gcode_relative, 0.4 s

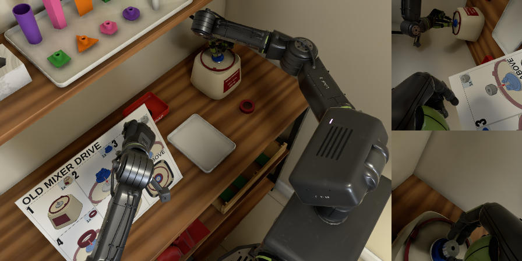R 586 -433 166, 1 0 -100, -13 -99 0, 20, tips 11 29 124, 26 63 125, 7 66 125, -10 43 56, -22 41 51. L 512 94 294, 69 5 -72, -8 100 0, 30, tips 15 -15 124, 15 -78 126, 7 -43 74, -10 -40 66, -21 -39 60. Base. Camera 75 409 1144, 32 -45 -84, -80 -60 1

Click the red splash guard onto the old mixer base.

T1 G91 G1 X-9.9 Y-0.6 Z21.3 A0.0 B0.0 C1.6 S77.1
T1 M100 (thumb) 3.3 -27.3 0.5
T1 M100 (index) -1.5 27.1 0.6
T1 M100 (middle) 0.0 24.1 0.0
T1 M100 (ring) 0.3 -1.4 7.4
T1 M100 (little) 0.6 -2.0 6.6
T2 G91 G1 X0.1 Y0.3 Z-0.1 A0.0 B0.0 C0.0 S30.4
